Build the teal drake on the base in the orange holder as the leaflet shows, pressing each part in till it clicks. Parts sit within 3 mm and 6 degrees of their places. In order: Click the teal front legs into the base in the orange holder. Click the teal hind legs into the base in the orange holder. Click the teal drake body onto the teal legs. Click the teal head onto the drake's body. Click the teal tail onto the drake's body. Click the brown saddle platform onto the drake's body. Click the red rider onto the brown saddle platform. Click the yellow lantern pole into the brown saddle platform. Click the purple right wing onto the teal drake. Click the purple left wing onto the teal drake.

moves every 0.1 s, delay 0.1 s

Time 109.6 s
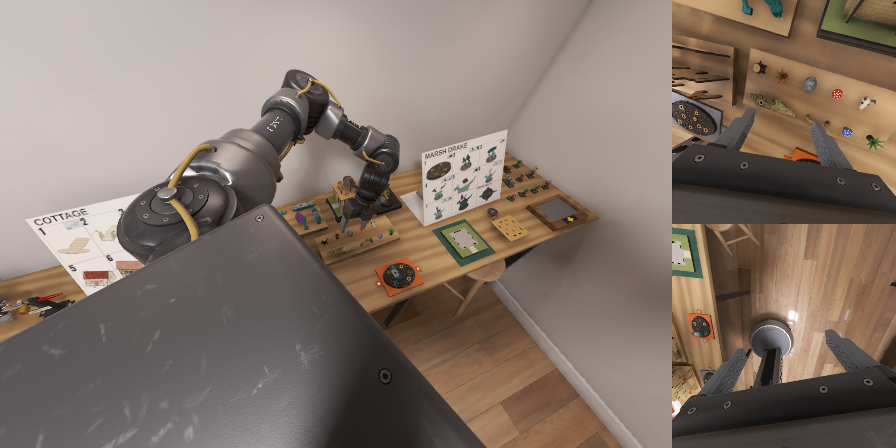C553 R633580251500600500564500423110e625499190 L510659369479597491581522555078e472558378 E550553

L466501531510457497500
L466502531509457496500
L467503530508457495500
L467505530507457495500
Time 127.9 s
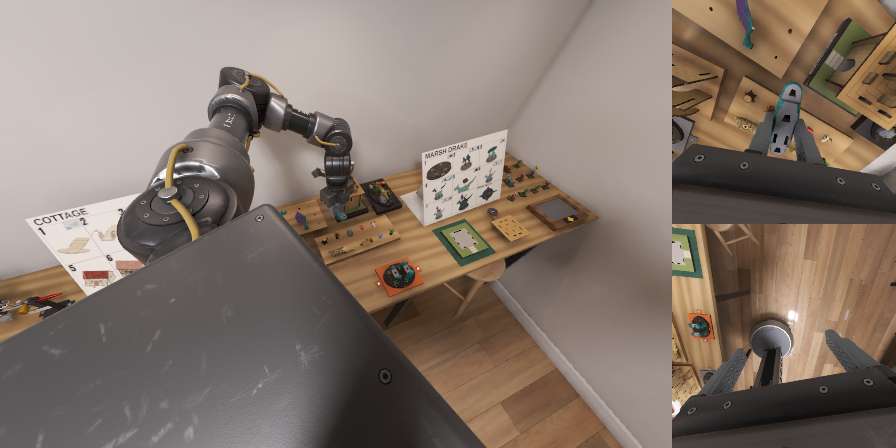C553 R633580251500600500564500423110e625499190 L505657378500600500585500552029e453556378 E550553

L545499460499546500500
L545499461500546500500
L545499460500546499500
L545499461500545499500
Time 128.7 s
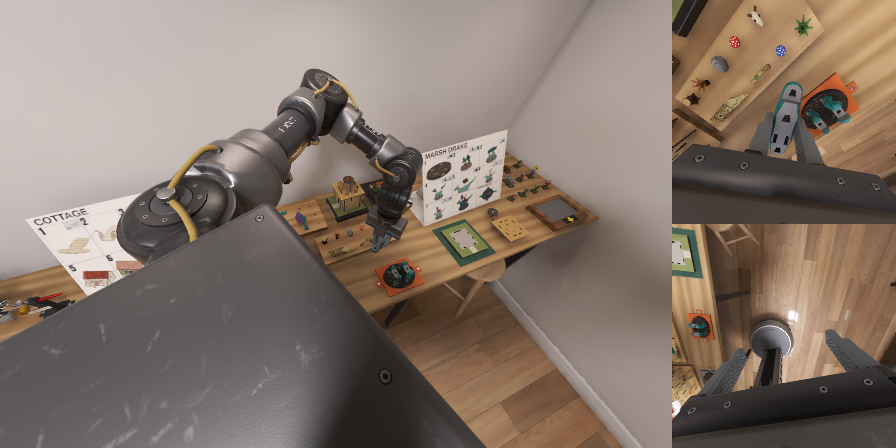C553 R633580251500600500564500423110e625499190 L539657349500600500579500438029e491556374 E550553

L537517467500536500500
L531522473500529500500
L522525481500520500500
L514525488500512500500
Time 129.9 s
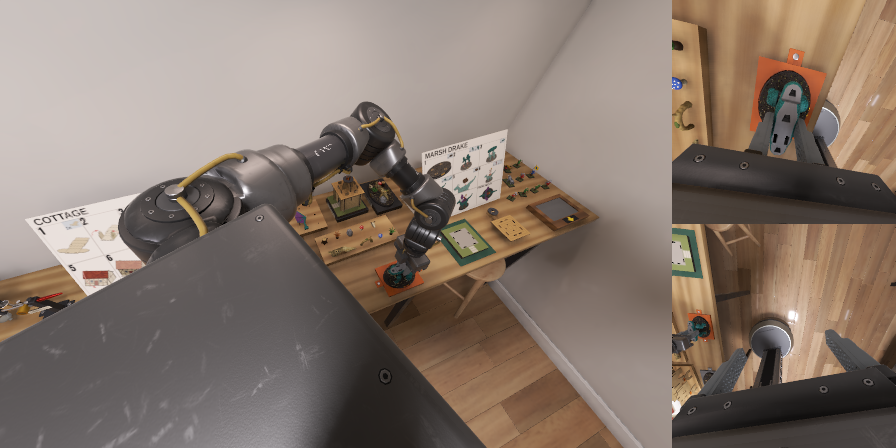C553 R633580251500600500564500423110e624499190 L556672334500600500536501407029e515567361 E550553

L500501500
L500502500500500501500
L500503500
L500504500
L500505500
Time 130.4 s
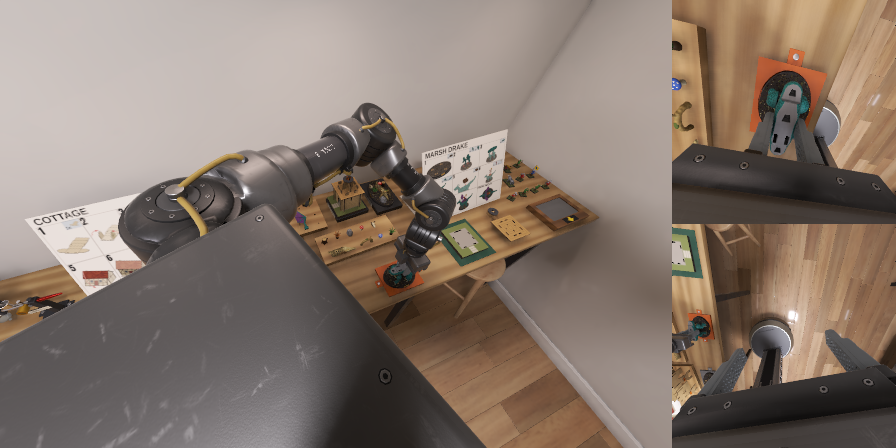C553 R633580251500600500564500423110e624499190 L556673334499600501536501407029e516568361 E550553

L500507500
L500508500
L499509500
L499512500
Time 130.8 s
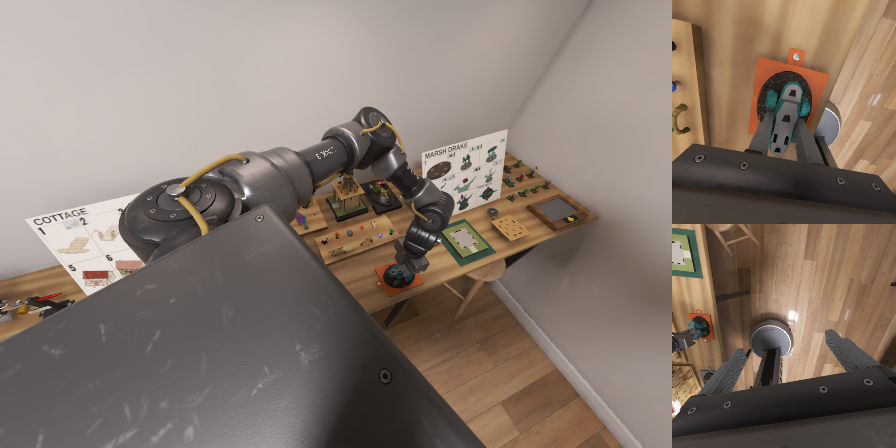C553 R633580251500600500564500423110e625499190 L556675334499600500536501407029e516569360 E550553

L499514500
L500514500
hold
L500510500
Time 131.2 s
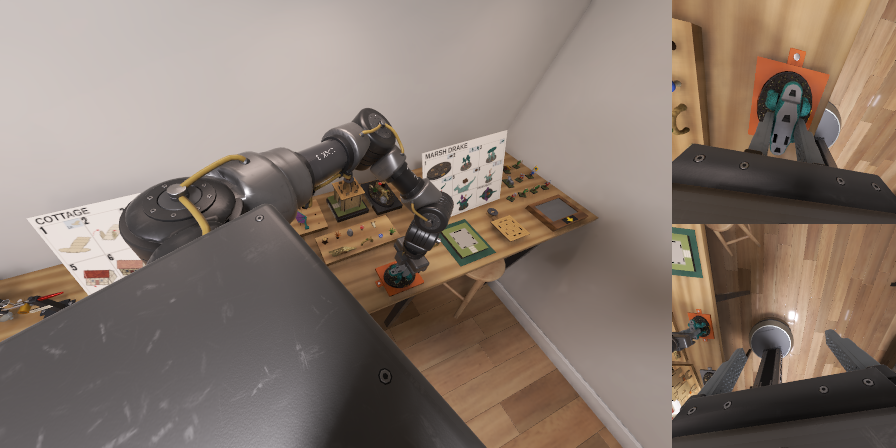C553 R633580251500600500564500423110e625499191 L557676335499600501536501407029e517570361 E550553

L500506500
L500503500
L500500500
hold
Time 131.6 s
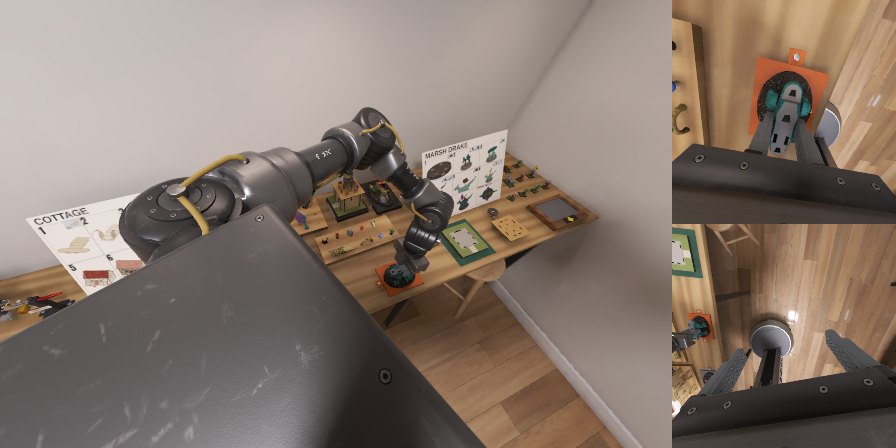C553 R633580251500600500564500423110e624499190 L556675334499600501536501407029e516569360 E550553

hold
hold
hold
hold
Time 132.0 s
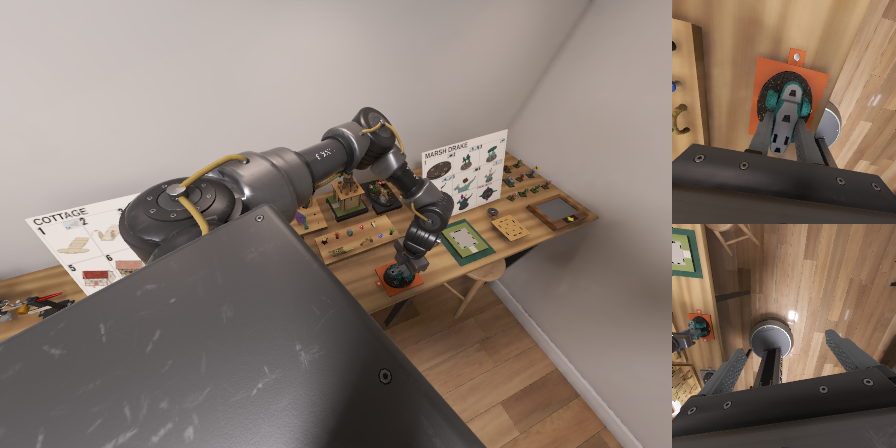C553 R633580251500600500564500423110e624499190 L556675334499600501536501407029e516569360 E550553

L500500499500500500523
hold
hold
L500500500
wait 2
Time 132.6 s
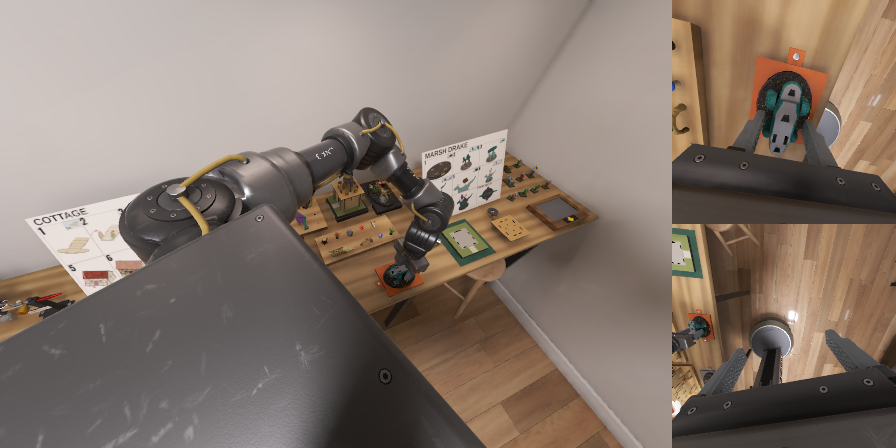C553 R633580251500600500564500423110e624499190 L556675334499600501536501407052e516569360 E550553

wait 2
L500497500
L499494501
L497487503500498500500
L492480507500496500500e490483510
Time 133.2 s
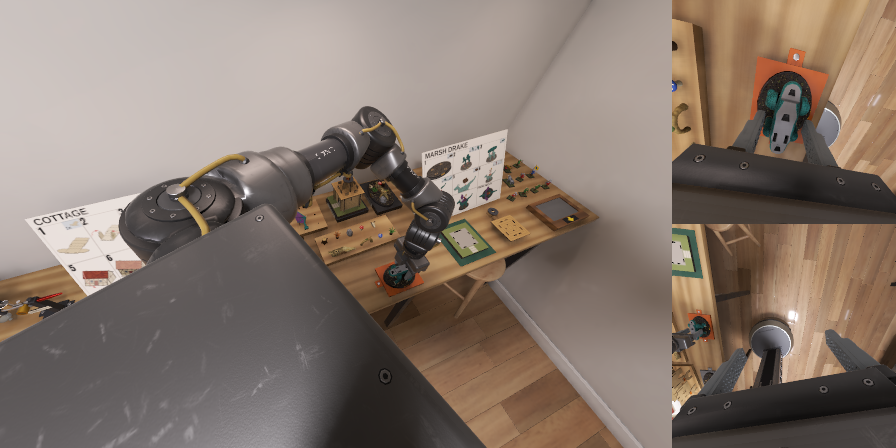C553 R633580251500600500564500423110e624499190 L556674334499600501536501407052e515567361 E550553

L484474514500490500500e481478516
L475472523500484500500
L465475531500476500500
L457481538500470500500
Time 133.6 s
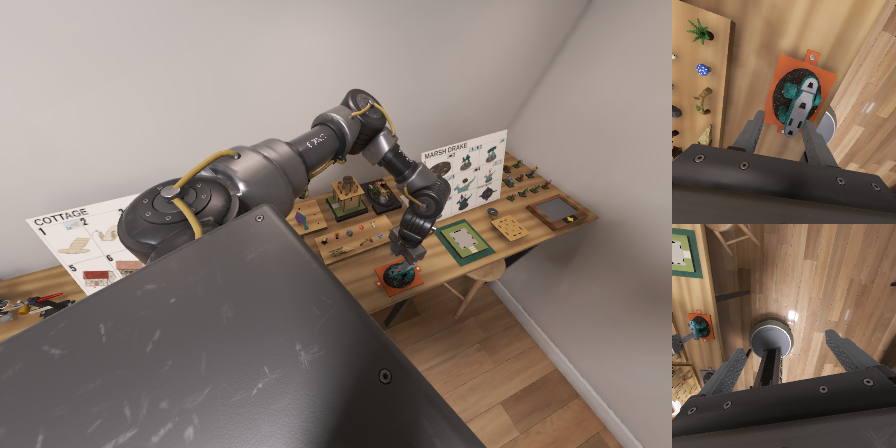C553 R633580251500600500564500423110e624499190 L548664341499600501551501414052e503560369 E550553

L451488541500465500500
L447494542500462500500e438494520
L444498540500460500500e434495516
L443500539500460500500e433497511
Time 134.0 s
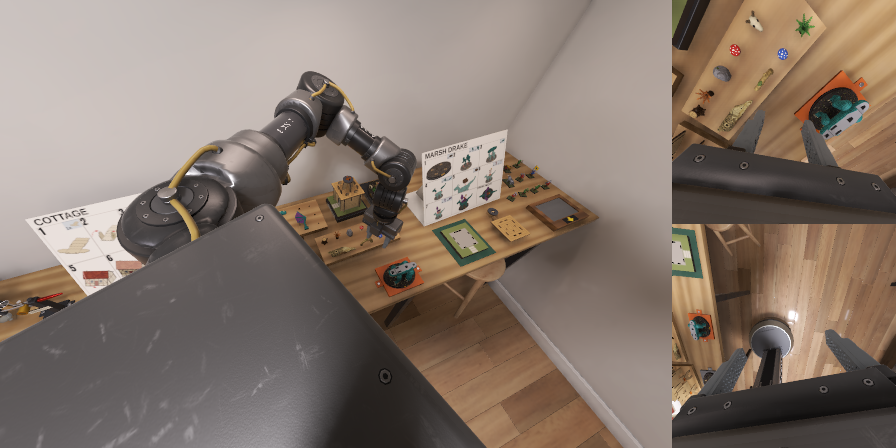C553 R633580251500600500564500423110e625499190 L531659355499600500582501443052e485557376 E550553

L442500537500460500500e433499506
L440501534500459500500e435500501
L438501532500459500500e436498497
L437501530501459500500
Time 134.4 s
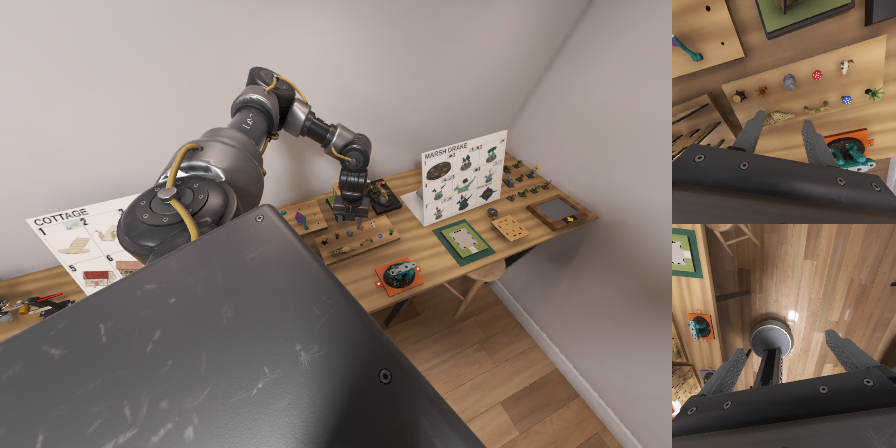C553 R633580251500600500564500423110e625499190 L508660370500600500600500496052e458557379 E550553

L437500528501459500500
L436500524500459500500
L435501521500460500500
L434501519500459500500
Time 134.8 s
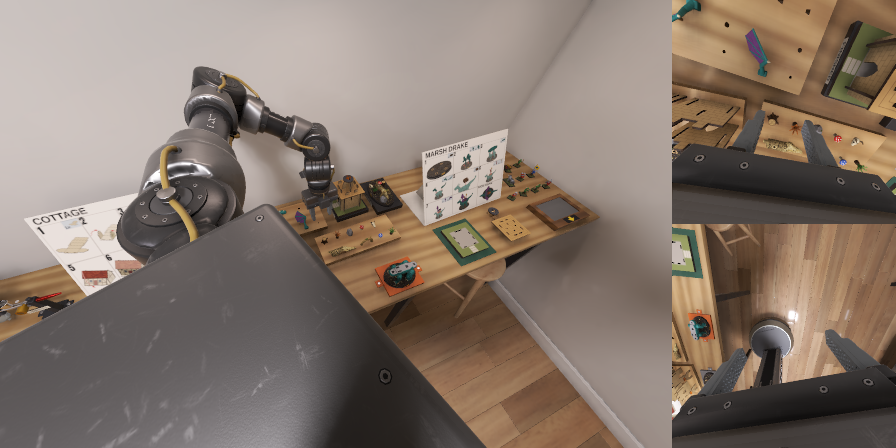C553 R633579251500600500564500423110e624499190 L480659382500600500582500557052e427555372 E550553

L434500517500460500500
L432500515500460501500
L433501512500461500500
L432502510500460500500
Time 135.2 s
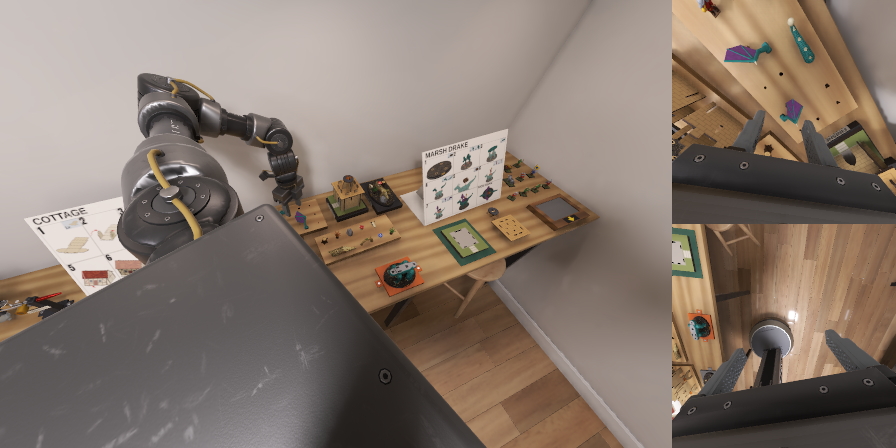C553 R633579251500600500564500423110e624499190 L453659389500600500539500592052e408554362 E550553

L433504507500461500500
L434506505500463501500
L440509503500468501500
L449511501501474500500
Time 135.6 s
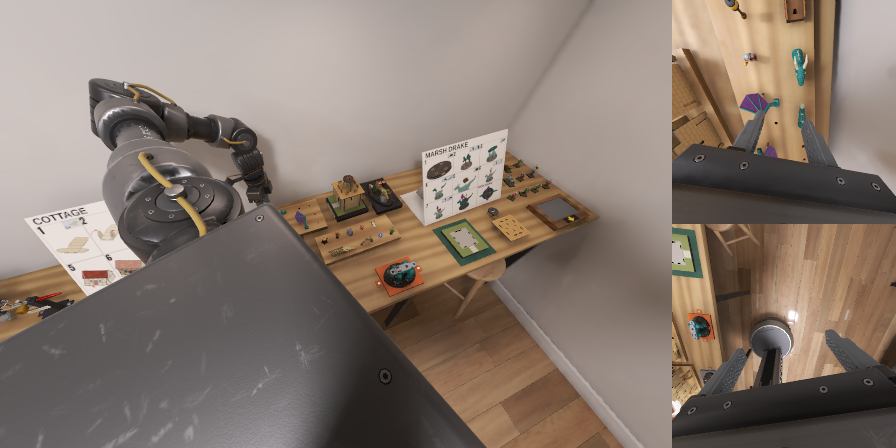C553 R633579251500600500564500423110e624499190 L429661392500600499492501600052e399553355 E550553

L462513500501482500500
L473512500500489500500
L486509500500495500500
L493506500
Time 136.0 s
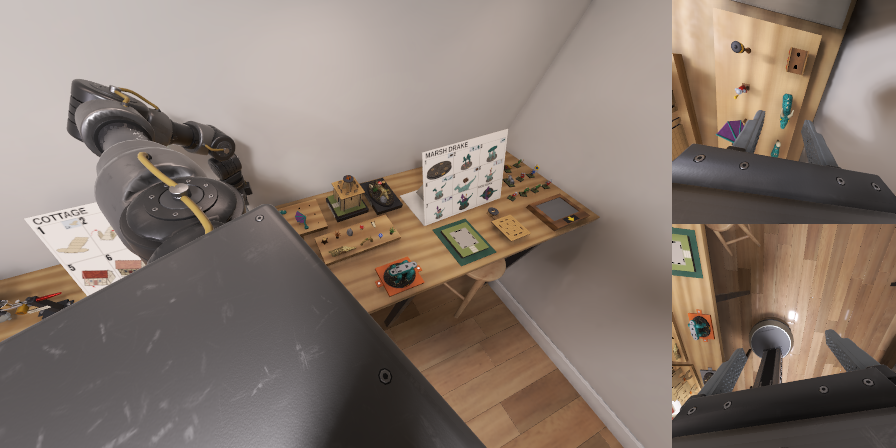C553 R633579251500600500564500423110e624499190 L412666392500600500464501593052e395553352 E550553

hold
L500501500
hold
hold
hold
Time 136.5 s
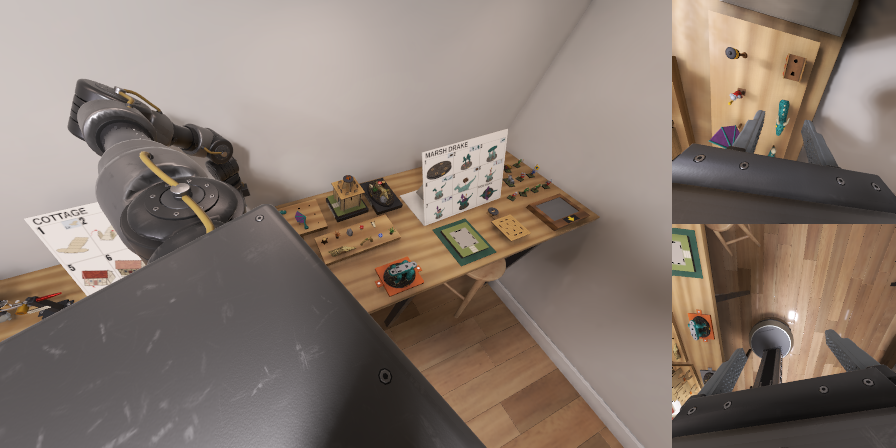C553 R633579251500600500564500423110e624499190 L411667392500600500464500593052e395553352 E550553

L500502500500500500492
L500505500
L500510500e508500507
L500515500e512501512
L501521500e517504515
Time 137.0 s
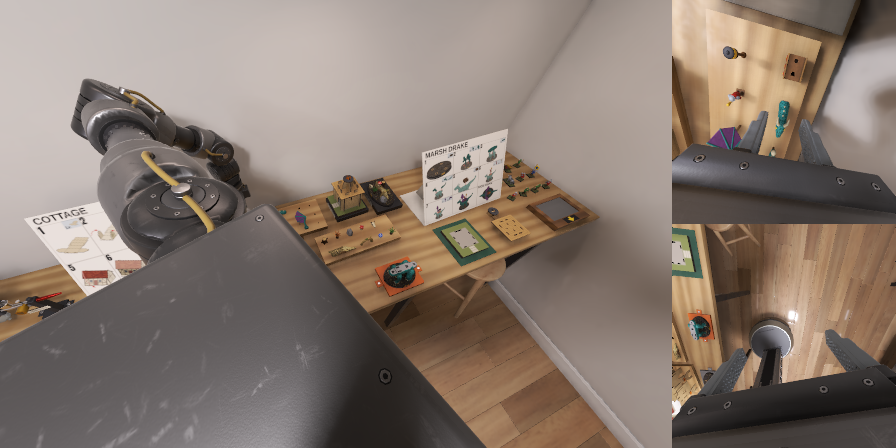C553 R633580251500600500564500423110e625499190 L411671392500600500464500593044e398554355 E550553

L501525500500501501500
L501523501
L500519500
L500512499
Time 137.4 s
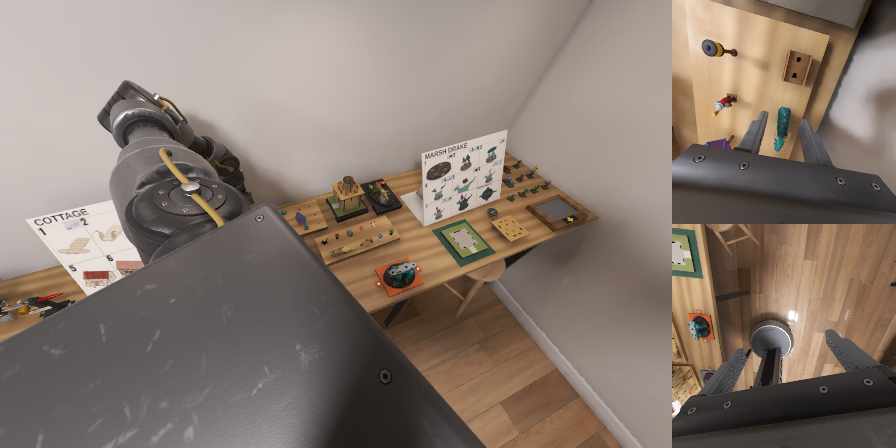C553 R633580251500600500564500423110e625499190 L411680392499600500464500593044e405557360 E550553

L500507499
hold
hold
L500500500
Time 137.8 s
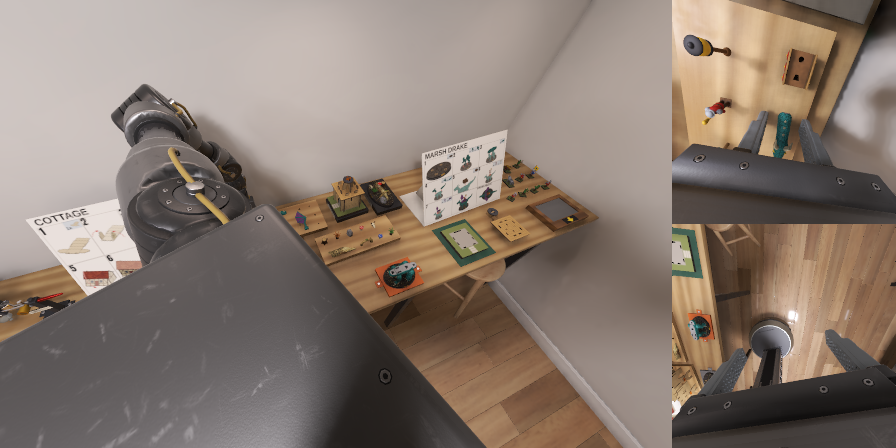C553 R633580251500600500564500423110e625499190 L411683392499600500464500593044e407558361 E550553

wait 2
L500500500500500500460
L500500500500500500460
L500500500500500500460
L500499500500500500461
hold
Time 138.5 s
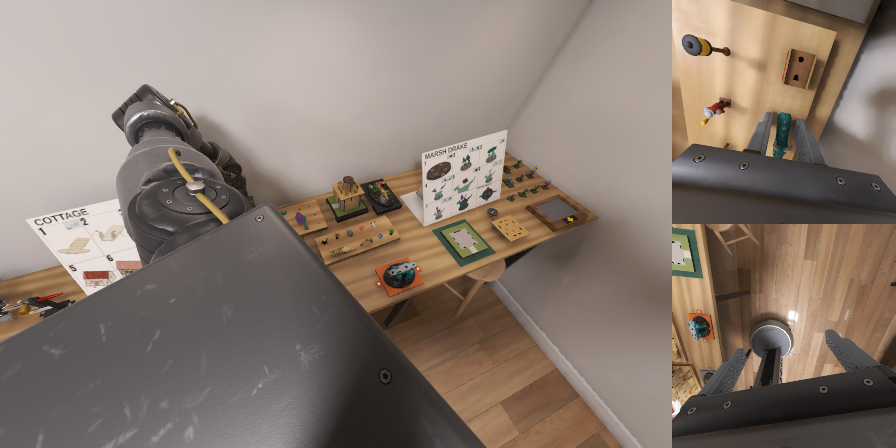C553 R633580251500600500564500423110e625499190 L411683392499600500464500593024e407559361 E550553

hold
hold
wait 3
L500498499
L500494499
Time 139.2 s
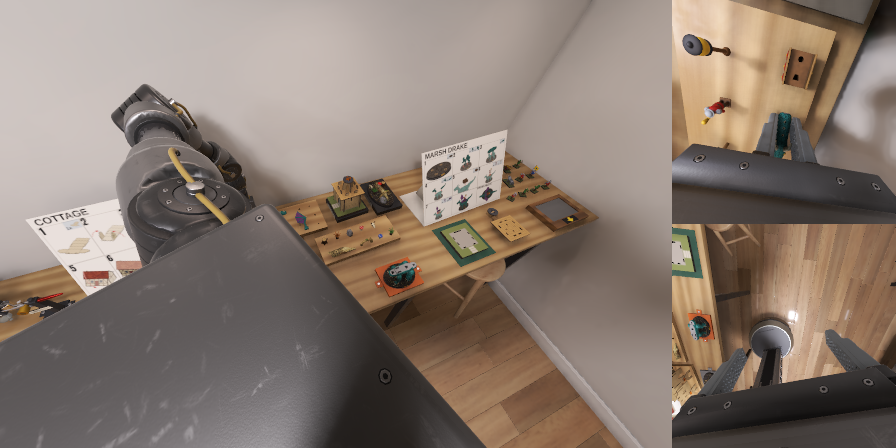C553 R633580251500600500564500423110e625499190 L411683392499600500464500593018e407558361 E550553

L501485499
L504475500500501500500
L511465500500505499500
L520459499500509500500
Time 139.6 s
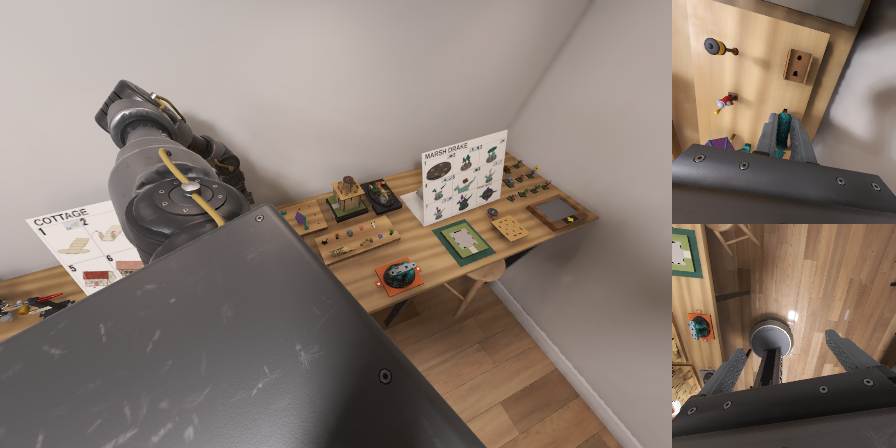C553 R633580251500600500564500423110e625499190 L413674392500600500467500594018e400554356 E550553

L533459498500517500500
L545464498500525500500
L556474496499532500500
L565483494499537500500
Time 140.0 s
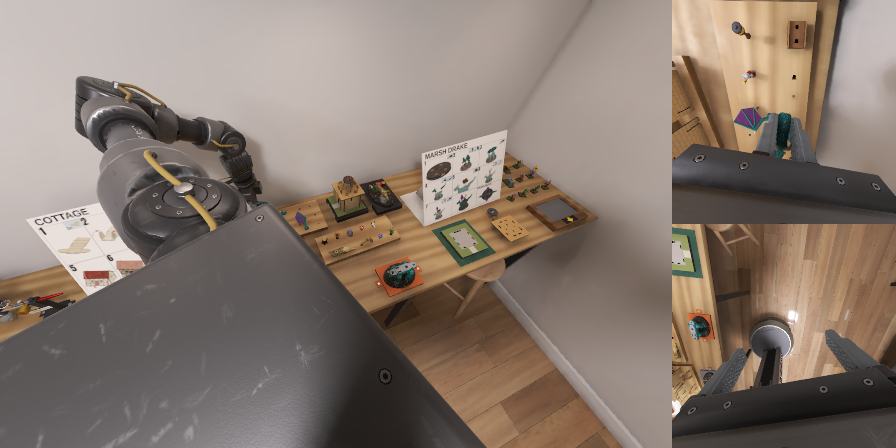C553 R633580251500600500564500423110e625499191 L429659392500600501497499600018e398552355 E550553

L569491491499540500500
L569495489500542500500
L568497486500542500500
L568498483500543500500
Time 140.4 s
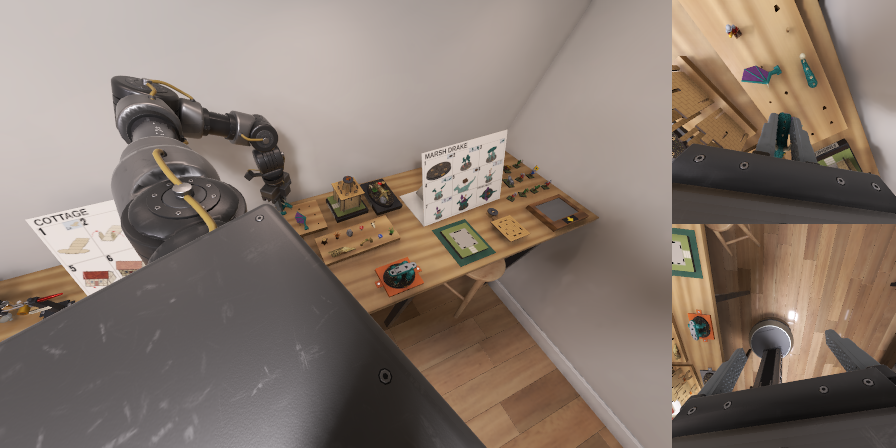C553 R633580251500600500564500423110e625499190 L456657387500600500552500586018e410555364 E550553

L568499480500543500500
L566500477500543500500
L566500474499543499500e552507521
L564499471499543499500e557503519
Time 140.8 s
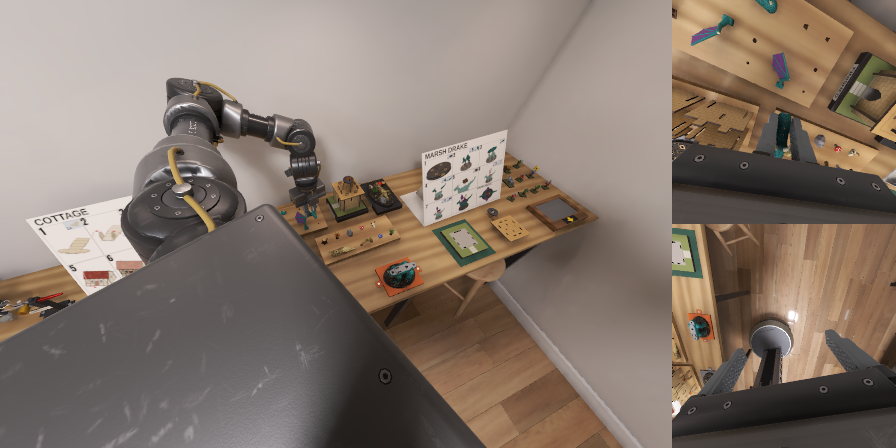C553 R633580251500600500564500423110e625499190 L483657378500600500591500541018e430559373 E550553

L562498469500543499500
L561499466500543500500
L559499463500543500500
L558499461500543500500
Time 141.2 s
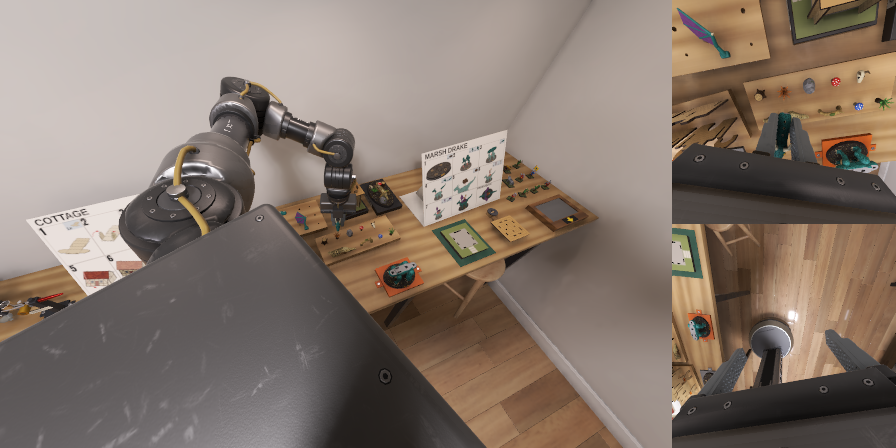C553 R633580251500600500564500423110e625499190 L507656365500600500598500482018e454561378 E550553

L556500458500543499500e568502499
L555501457500542499500e570501494
L552503455500540499500e567504489
L549505455500538499500
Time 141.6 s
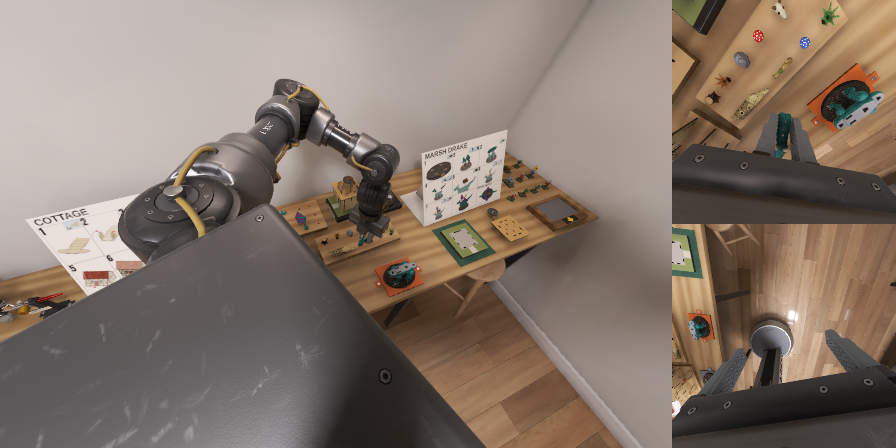C553 R633580251500600500564500423110e624499190 L529657348500600500572499430018e482562376 E550553

L543510458500533499500
L535514464500526500500
L524518473500518500500
L516519481500511499500
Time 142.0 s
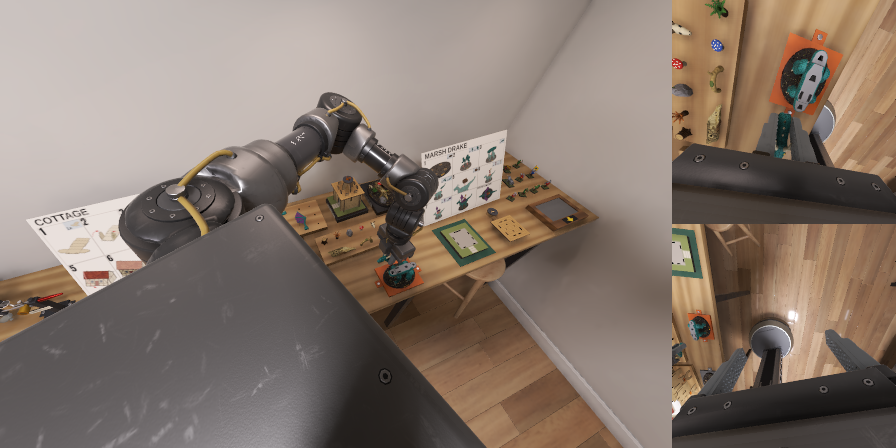C553 R633580251500600500564500423110e624499190 L544662333500600499540499408018e502567369 E550553

L508516491500505499500
L503512496
L501507499
hold
